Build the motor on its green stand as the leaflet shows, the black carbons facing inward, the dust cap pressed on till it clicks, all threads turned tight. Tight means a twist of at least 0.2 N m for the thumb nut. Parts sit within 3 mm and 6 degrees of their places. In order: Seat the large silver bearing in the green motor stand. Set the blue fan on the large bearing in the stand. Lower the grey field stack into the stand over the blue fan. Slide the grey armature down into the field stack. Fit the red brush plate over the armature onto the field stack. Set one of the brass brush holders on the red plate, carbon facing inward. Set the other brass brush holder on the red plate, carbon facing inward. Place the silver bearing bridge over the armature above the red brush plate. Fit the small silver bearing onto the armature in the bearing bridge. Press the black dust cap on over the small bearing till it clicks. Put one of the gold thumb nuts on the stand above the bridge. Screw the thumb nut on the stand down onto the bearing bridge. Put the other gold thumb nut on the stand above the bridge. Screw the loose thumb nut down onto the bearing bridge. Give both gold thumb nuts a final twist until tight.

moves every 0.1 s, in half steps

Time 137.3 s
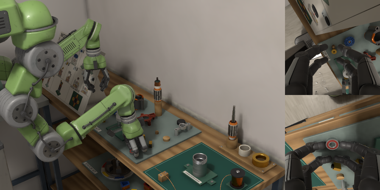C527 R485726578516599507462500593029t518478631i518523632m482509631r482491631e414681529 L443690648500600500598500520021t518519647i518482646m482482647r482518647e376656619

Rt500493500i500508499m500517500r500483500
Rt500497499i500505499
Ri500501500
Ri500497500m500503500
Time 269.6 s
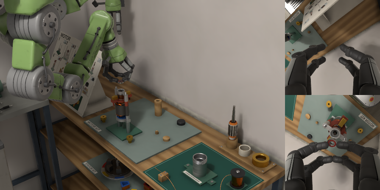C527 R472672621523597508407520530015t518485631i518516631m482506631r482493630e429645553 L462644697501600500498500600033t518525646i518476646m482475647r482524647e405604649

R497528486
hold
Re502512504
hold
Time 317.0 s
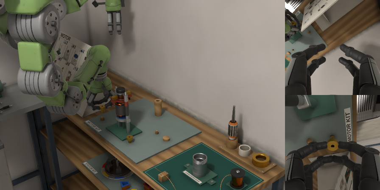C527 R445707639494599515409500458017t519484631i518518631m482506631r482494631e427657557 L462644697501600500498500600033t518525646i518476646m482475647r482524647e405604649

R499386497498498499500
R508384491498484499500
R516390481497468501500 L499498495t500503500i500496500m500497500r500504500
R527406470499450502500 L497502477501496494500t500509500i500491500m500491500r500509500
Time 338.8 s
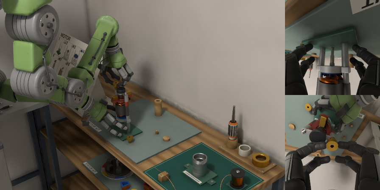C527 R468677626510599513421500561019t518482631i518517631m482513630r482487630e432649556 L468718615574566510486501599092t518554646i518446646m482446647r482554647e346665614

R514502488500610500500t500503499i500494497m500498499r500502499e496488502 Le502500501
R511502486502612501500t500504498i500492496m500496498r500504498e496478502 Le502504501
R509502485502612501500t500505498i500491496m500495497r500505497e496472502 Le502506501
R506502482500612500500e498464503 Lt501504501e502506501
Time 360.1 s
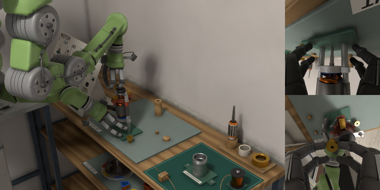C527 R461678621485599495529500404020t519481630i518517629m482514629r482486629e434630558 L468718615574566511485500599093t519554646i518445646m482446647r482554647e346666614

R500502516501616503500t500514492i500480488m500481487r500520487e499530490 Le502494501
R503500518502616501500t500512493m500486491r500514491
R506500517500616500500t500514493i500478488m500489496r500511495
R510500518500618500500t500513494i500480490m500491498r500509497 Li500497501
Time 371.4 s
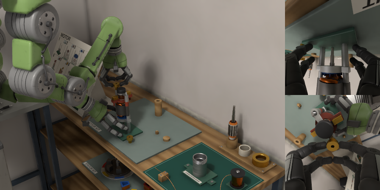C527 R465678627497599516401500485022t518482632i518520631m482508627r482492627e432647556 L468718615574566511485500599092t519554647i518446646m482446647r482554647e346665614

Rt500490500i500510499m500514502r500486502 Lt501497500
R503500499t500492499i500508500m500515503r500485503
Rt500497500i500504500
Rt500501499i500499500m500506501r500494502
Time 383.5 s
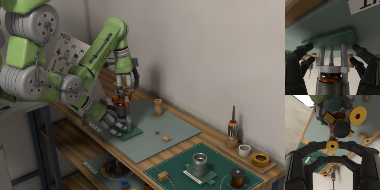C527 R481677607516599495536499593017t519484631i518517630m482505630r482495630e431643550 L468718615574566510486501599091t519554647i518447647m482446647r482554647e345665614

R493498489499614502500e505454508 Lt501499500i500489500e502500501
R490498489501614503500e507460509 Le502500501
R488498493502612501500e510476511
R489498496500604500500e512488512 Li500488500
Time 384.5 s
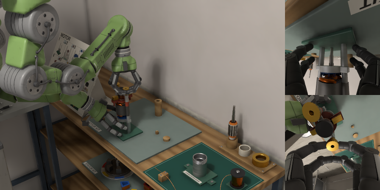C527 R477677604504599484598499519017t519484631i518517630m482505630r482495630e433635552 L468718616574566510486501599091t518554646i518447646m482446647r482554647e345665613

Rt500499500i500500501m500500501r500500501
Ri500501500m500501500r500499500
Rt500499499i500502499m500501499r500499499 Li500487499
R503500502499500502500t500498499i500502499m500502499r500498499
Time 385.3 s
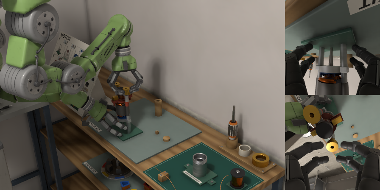C527 R477677605504599484598500519037t519473631i518526631m482519631r482481630e433635553 L468718616574566510486501599091t518553646i518446646m482446647r482554647e345665614

Rt499503500i500498500
Ri500497500 Lt501501501
hold
Rt500501500
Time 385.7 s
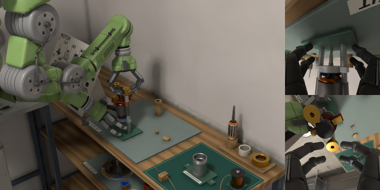C527 R477677604503599484598500519032t518476631i518524631m482523631r482477630e433635553 L468718616574566511486500599091t518553647i518446646m482446647r482554647e345665614

hold
Li500487500
R505500499502492501500 Lt502501500
R512500500502456501500
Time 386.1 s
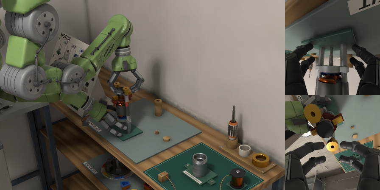C527 R477677604504599485597500524032t518476631i518524631m482523631r482477630e433635553 L468718616574566510486501599091t518553647i518446647m482446647r482554647e345665614

R518502501500416500500 Lt502502500
R520502505500394500500 Li500486499
R517502510500390500500e489498484 Le503502502
R513502513500388500500e487494483 Lt501502499i500486498
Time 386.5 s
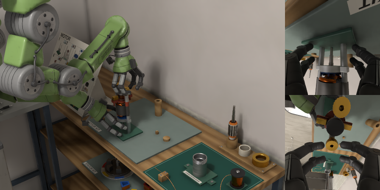C527 R480677606514599492555500584032t518476631i518524631m482523631r482477630e431636550 L468718616574566510486501599091t519554647i518447647m482446647r482554647e345665614

R511502513500390500500
R508502514500390500500
R505502515500390500500
R501500514500390500500 Lt499500500
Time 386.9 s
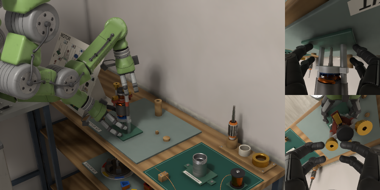C527 R481677610516599503478500598032t518476631i518524631m482523631r482477630e429635547 L468718616575566509486502599092t519555646i518446647m482446647r482554647e345665613

R497500512500390500500e498510492 Le503502502
R494500510500388500500e500512493 Lt499500501
R492502509500390500500e502508497 Lt500499501i500486498
R490502508500390500500e503500499
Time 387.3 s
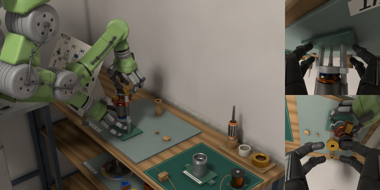C527 R479677613509599513415500552032t518476631i518524631m482523631r482477630e429637546 L468718616575566509485502599092t518554647i518446646m482446647r482554647e345665613

R488502505500388500500e506498501
R487500502500388500500e509496505 Li500486499
R488502497500390500500e511498509
R487502495500390500500e513496510
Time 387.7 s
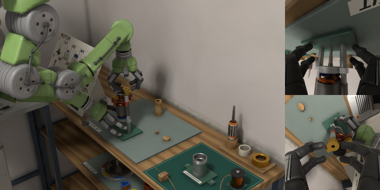C527 R475677613497599515403501475032t518476631i518524631m482523631r482477630e430636546 L468718616574566510485502599092t518554647i518446646m482446647r482554647e345665613

R488502493499388502500e512490512
R490500489500388500500e512484512 Le505496503
R492500486500388500500e510484511 Le503502502
R494502483500388500500e509486512 Lt500499500
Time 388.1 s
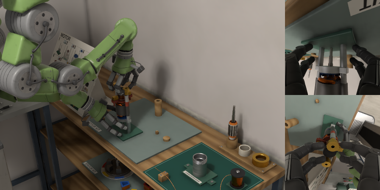C527 R472677611487599508450500413032t518476631i518524631m482523631r482477630e433634549 L468718616575566510485502599092t518554647i518446646m482446647r482554647e345665613

R497500482500388500500e511484513 Le503500502
R501500482500390500500e509482512 Le503502502
R503502483499388502500e506486513
R506502482500388500500e505486512 Lt501499499e503502502
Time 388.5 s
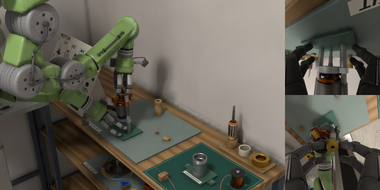C527 R472677608485599495528500404032t518476631i518524631m482523631r482477630e434631551 L468718616574566510485502599092t518554647i518446646m482446647r482554647e345665613

R510500483500388500500t500503500i500497500m500497500r500503500e500484507 Le503504502
R514500485500388500500t500505500i500495500m500495500r500505500e499488506
R514500488500396500500i500495500m500495500e498486503 Lt500499500e503502502
R510502492500432500500t500503500i500495500m500495500r500505500
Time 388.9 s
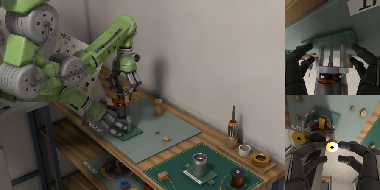C527 R474677605492599486586500449023t518481631i518519631m482519631r482481630e434628552 L468718616575566509486502599092t519554646i518446646m482446647r482554647e345665613

R505502496500482500500t500498500i500495500m500495500r500505500 Lt500499501i500486500
R497500501500540500500t500502498i500494497m500494497r500506497
R494500506502586501500t500508495i500486492m500487492r500513493
R492502509502606501500t500514492i500479486m500481487r500518488 Li500486499
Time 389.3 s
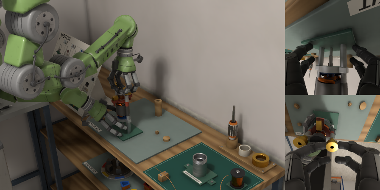C527 R472677606488599490562500422019t518482629i518517630m482509626r482490626e434629552 L467718616575566509486502599092t519554647i518446647m482446647r482554647e345665613

R495500513502610501500m500485490
R498500515500610500500t500515493i500477487m500489495r500511495e501522494
R501500514500612500500t500513494i500478488m500491497r500510496e496512491
R502500515502612501500t500511495i500480490m500493498r500507498e494510487
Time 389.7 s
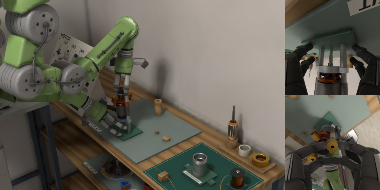C527 R471677609485599502488500401018t518483630i518517631m482506625r482494626e434634551 L467718616575566509486502599092t519554647i518446647m482446647r482554647e345665613

R507502516502610501500t500508496i500484492m500497499r500504499e493518489 Li500486498e503504502
R511502513502610501500t500506497i500487494m500500501r500501500
R513502513502612501500t500504498i500490496m500502502r500498501 Li500485498
R514502511500612500500t501503499i500492497m500503502r500497502
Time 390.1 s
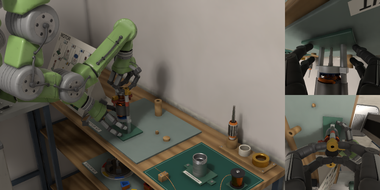C527 R473677612491599513420500440019t518483630i518518631m482507627r482493627e433640549 L468718616575566509486502599092t519554647i518446647m482446647r482554647e345666613

R518502508500612500500t501502499i500493498m500504502r500496502 Li500485498
R519502507500610500500t500502499i500494498m500504502r500496502
R520502502500610500500t500501499i500495498r500496501
R520502498500612500500m500503501r500497501 Lt500499500
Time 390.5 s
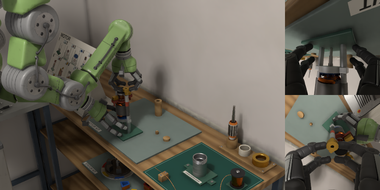C527 R477677613503599515401500515020t518482630i518517631m482511629r482488629e432647549 L468718616575566509485502599092t519554647i518446647m482446647r482554647e345666613

R521502496500612500500t500501500
R520502493500612500500i500496499e498508503
R518502490500612500500t500503499i500494498m500499500r500501500e498500503
R515502486500612500500t500505498i500492497m500497499r500503499e496490502 Le503500502
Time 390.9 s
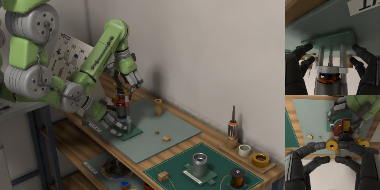C527 R480677612513599509442500582020t518481631i518517631m482512629r482488629e432649550 L468718616575566510485502599092t518554647i518446646m482446647r482554647e345665613

R512502484500610500500t500506497i500491496m500496498r500504498e496480502 Le502502504
R509502482500610500500i500492496e496474502 Le505502503
R506502482500612500500t500505498i500493497m500499499r500501499e498468503 Le503500502
R503502483500612500500t500504498i500494497m500501500r500499500e501462503 Le502500501
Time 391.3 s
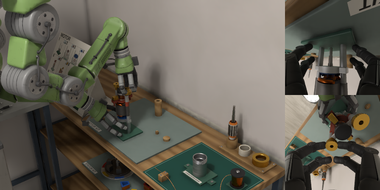C527 R481677608516599497518500598019t518481631i518516631m482509628r482491628e431644550 L468718616575566509485502599092t518554647i518446646m482446647r482554647e345665613

R499502483502612501500i500495498m500502501r500498501e501460503 Le502500501
R496502484502612501500t500503499i500496499m500503502r500497502e502458504 Le503502502
R494502487500604500500i500497499e504460505 Le505502503
R496502491500566500500e502476504
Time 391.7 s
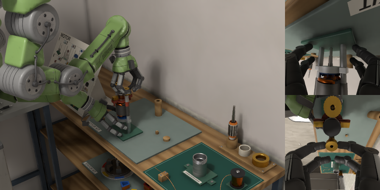C527 R479677605510599487580500560019t518481631i518517631m482512630r482488630e432636551 L468718616575566510485502599092t518554647i518446646m482446647r482554647e345665613

R500502496500526500500m500501500r500499500
Rm500501500r500499500 Li500486499
Lt500500501
R503502499500506500500i500495498m500500499r500500499 Li500487499
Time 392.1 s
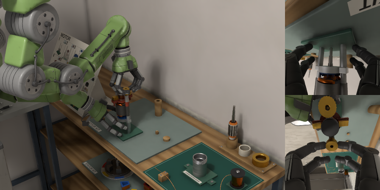C527 R479677605509599487583500555020t518481631i518517631m482512630r482487630e432635551 L468718616575566509485502599092t518554647i518446646m482446647r482554647e345665613

R498502496500544500500
R492502493500578500500
R496502495500562500500t500505498i500494498m500498500r500502500 Lt500499500
R501502498500526500500t500505497i500492497m500497499r500503499
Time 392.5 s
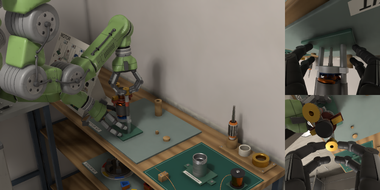C527 R477677604504599484598500519019t518481631i518516631m482511629r482488629e433635553 L468718616574566510485502599092t518554647i518446646m482446647r482554647e345665613

Rt500506497i500491496m500496498r500504498
Rm500496498r500504498
Rt500505498i500493497m500498499r500502499 Lt500499500
Rt500502499i500498499m500501501r500499501 Lt500499499
Rt500499500i500501500m500503501r500497501
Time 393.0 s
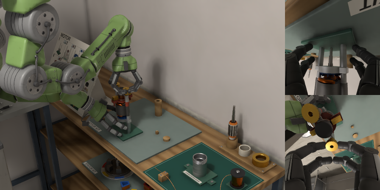C527 R477677604504599484598499519019t518481631i518516631m482508627r482492627e433635553 L468718616575566510485502599092t518554647i518446646m482446647r482554647e345665613

Rt500498500m500504501r500496501
Rt500498500i500502500m500504501r500496501
Rt500498500i500503500m500504501r500496501
Rt500495500i500506500m500508501r500492501
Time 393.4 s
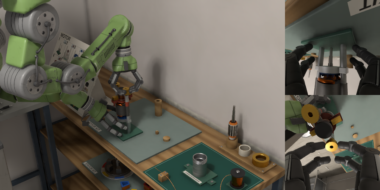C527 R477677604504599484598500519024t518479631i518519631m482512628r482487628e433635553 L468718616575566509486502599092t518554646i518446646m482446647r482554647e345665613

Rm500510501r500490501
Rt500498499m500509501r500492501
Rm500506501r500495501 Lt501500501
Rt500501500m500503501
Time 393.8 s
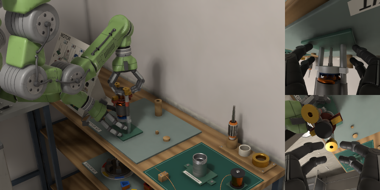C527 R477677604504599484598500519032t518475630i518523631m482522630r482478630e433635553 L468718616575566509486502599092t518554646i518446646m482446647r482554647e345665613

Rr500498501
R504500498500492500500
R510500499500456500500t500501500
R515502502500416500500
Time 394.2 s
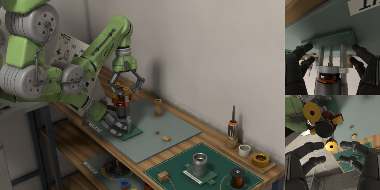C527 R478677604506599485595499531032t518476631i518524631m482523630r482477630e433635552 L468718616575566509486502599092t519554647i518446646m482446647r482554647e345665613

R518502506499394502500e489498487 Le503502502
R516502507499390502500e489494484
R513500510502390501500
R509500512502388501500
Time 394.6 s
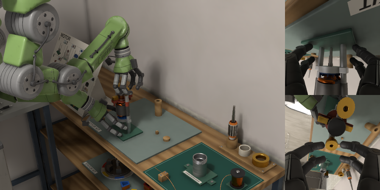C527 R481677606514599493546500589031t518477631i518524631m482523630r482477630e431635549 L468718616575566509486502599092t519554647i518446646m482446647r482554647e345665613

R506502513500388500500
R505502515500390500500 Lt500499500i500487499
R501500514500390500500e496512491 Le503502502
R497502512500390500500e498514492
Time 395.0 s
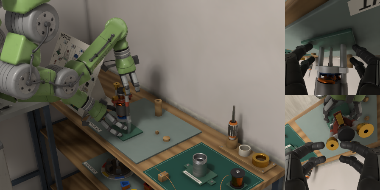C527 R481677610515599505468500595031t518477631i518524631m482523630r482477630e429636546 L468718616575566509486502599092t519554647i518446646m482446647r482554647e345665613

R495502513500390500500e500506493
R492502509500390500500e500502496
R490502506500388500500e504500498 Li500488499
R488502505500388500500e506500501 Lt500500499
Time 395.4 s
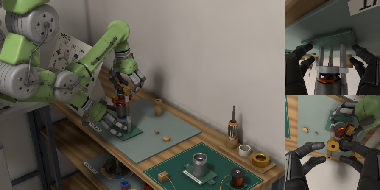C527 R478677613507599514410500543031t518477631i518524631m482523630r482477630e429637545 L468718616575566509486502599092t519554647i518446646m482446647r482554647e345665613

R487500502500390500500e510496506
R487500499500390500500e511496509
R487500495500388500500e513494510
R489502491499388502500e513492513
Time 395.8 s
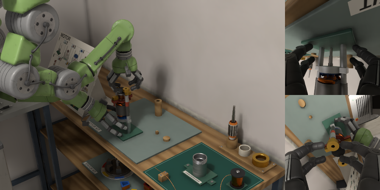C527 R475677613495599515406501465031t518477631i518524631m482523630r482477630e431636547 L468718616575566509486502599092t518554646i518446646m482446647r482554647e345665613

R491502488499390502500e512486512 Lt500499501e505500503
R492502486500390500500e510486511
R493500484500388500500e509486512 Le503502502
R496500484500388500500e509484512 Le503504502
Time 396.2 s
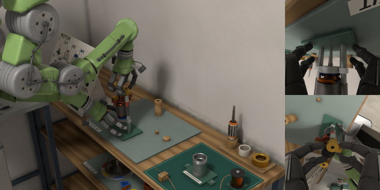C527 R472677611486599506459500409031t518477631i518524631m482523630r482477630e433633549 L468718616575566509486502599092t518554647i518446646m482446647r482554647e345665613

R501500482500388500500e507484511
R504500481500388500500e506482510 Le503500502
R507500484500388500500e504488509
R509502485499388502500t500503500i500497499m500498500r500503500e502486508 Le503504502
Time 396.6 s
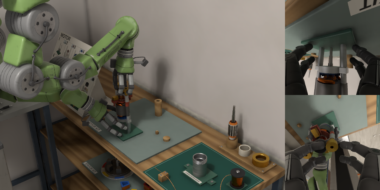C527 R472677607486599494537500407031t518477631i518524631m482523630r482477630e434630551 L468718616575566509485502599092t518554647i518446646m482446647r482554647e345665613

R513502487499388502500t500505500i500494499m500495500r500505500e499486506
R514502488500396500500e496486502 Le503500502
R511500490500434500500t500503500i500495500m500495500r500505500e496494500
R506500494500482500500t500498500i500496500m500495500r500505500e498500499
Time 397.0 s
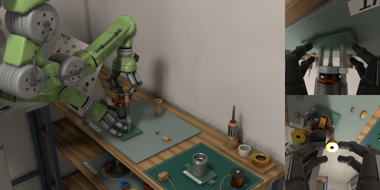C527 R474677605493599486587499451022t518481631i518518630m482519630r482481630e434628552 L468718616575566509485502599092t518554647i518446646m482446647r482554647e345665613

R499502502500540500500t500501498i500495498m500495498r500505498
R494502506502584501500t500508495i500488493m500488493r500512493
R492500509502606501500t500514492i500481488m500482488r500518488
R493500512502612501500i500481488e503522495
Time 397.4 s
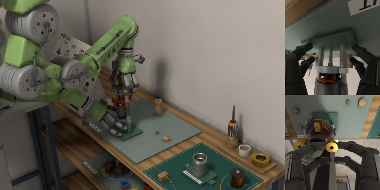C527 R473677606487599491555500416019t519481629i518517630m482507624r482493625e435631552 L468718616574566509485502599092t518554647i518446646m482446647r482554647e345665613

R496500514500612500500t500516493i500477487m500488495r500512495e500518493 Li500489500e503502502
R498500515500612500500t500514493i500478488m500491497r500510496e496514491
R502500515502610501500t500512494i500480489m500493498r500507497e494516490 Le503500502
R505502515502610501500t500509496i500484492m500497499r500504499e491518488
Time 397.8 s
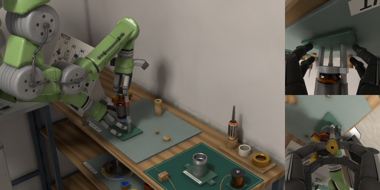C527 R472677609485599503478500402018t519483630i518517631m482506625r482494626e434634550 L468718616574566509486502599092t518554647i518446647m482446647r482554647e345666613

R510502515502612501500t500506497i500487494m500500501r500501500
R512502514500610500500t500504498i500489496m500502502r500498501
R514502511500610500500t500503498i500491496m500504502r500497501 Lt501499500
R517502510501612498500t500502499i500492497m500504502r500496502
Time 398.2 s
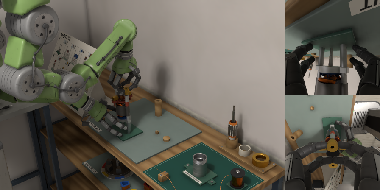C527 R474677612492599513415500448019t519482631i518517631m482508627r482492627e433641549 L468718616575566509485502599092t518555647i518446647m482446647r482554647e345666613

R519502507501612498500i500494497m500504502r500496502 Li500487499
R521502503500610500500t500502500i500494498m500504502r500496502 Lt500498500
R522502502500610500500i500495498
R522502499500612500500t500501500r500498501
